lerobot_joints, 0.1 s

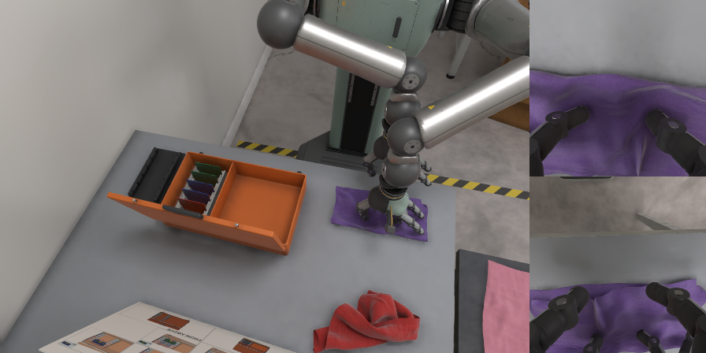R joints 113 -5 -106 95 -68 19 97, 444 112 66, 2 4 -100, -6 100 4, 50, tips 0 -35 145, 23 103 129, 0 33 146, -23 102 129. L joints 112 20 -122 94 -64 19 -104, 557 116 18, -1 -2 -100, 7 -100 2, 50, tips 0 35 145, 23 -102 129, 0 -33 146, -23 -102 129. Torso joints 589. Base. Camera 1040 26 896, -51 -23 -83, -29 95 -9
{"right_j1.pos": 112.8, "right_j2.pos": -4.5, "right_j3.pos": -105.9, "right_j4.pos": 94.7, "right_j5.pos": -67.9, "right_j6.pos": 19.3, "right_j7.pos": 97.0, "right_grip.pos": 40, "right_thumb_x.pos": 0.0, "right_thumb_y.pos": -35.2, "right_thumb_z.pos": 144.8, "right_index_x.pos": 23.0, "right_index_y.pos": 102.8, "right_index_z.pos": 129.0, "right_middle_x.pos": 0.0, "right_middle_y.pos": 32.8, "right_middle_z.pos": 146.2, "right_ring_x.pos": -23.0, "right_ring_y.pos": 102.4, "right_ring_z.pos": 129.1, "left_j1.pos": 111.5, "left_j2.pos": 20.3, "left_j3.pos": -122.1, "left_j4.pos": 93.6, "left_j5.pos": -63.7, "left_j6.pos": 19.1, "left_j7.pos": -104.2, "left_grip.pos": 40, "left_thumb_x.pos": 0.0, "left_thumb_y.pos": 34.7, "left_thumb_z.pos": 145.2, "left_index_x.pos": 23.0, "left_index_y.pos": -102.3, "left_index_z.pos": 129.1, "left_middle_x.pos": 0.0, "left_middle_y.pos": -32.9, "left_middle_z.pos": 146.1, "left_ring_x.pos": -23.0, "left_ring_y.pos": -102.3, "left_ring_z.pos": 129.1, "t1.pos": 588.9, "forward.pos": 0.0, "left.pos": 0.0, "turn_left.pos": 0.0}

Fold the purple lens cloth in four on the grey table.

{"right_j1.pos": 112.8, "right_j2.pos": -4.5, "right_j3.pos": -106.0, "right_j4.pos": 94.6, "right_j5.pos": -67.9, "right_j6.pos": 19.4, "right_j7.pos": 96.8, "right_grip.pos": 40, "right_thumb_x.pos": 0.0, "right_thumb_y.pos": -35.5, "right_thumb_z.pos": 145.1, "right_index_x.pos": 23.0, "right_index_y.pos": 103.3, "right_index_z.pos": 128.8, "right_middle_x.pos": 0.0, "right_middle_y.pos": 32.3, "right_middle_z.pos": 146.7, "right_ring_x.pos": -23.0, "right_ring_y.pos": 102.8, "right_ring_z.pos": 129.7, "left_j1.pos": 111.1, "left_j2.pos": 20.2, "left_j3.pos": -122.4, "left_j4.pos": 92.2, "left_j5.pos": -63.2, "left_j6.pos": 19.4, "left_j7.pos": -105.4, "left_grip.pos": 40, "left_thumb_x.pos": 0.0, "left_thumb_y.pos": 34.6, "left_thumb_z.pos": 145.2, "left_index_x.pos": 23.0, "left_index_y.pos": -102.3, "left_index_z.pos": 129.0, "left_middle_x.pos": 0.0, "left_middle_y.pos": -33.3, "left_middle_z.pos": 146.5, "left_ring_x.pos": -23.0, "left_ring_y.pos": -102.0, "left_ring_z.pos": 129.3, "t1.pos": 588.6, "forward.pos": 0.0, "left.pos": 0.0, "turn_left.pos": 0.0}
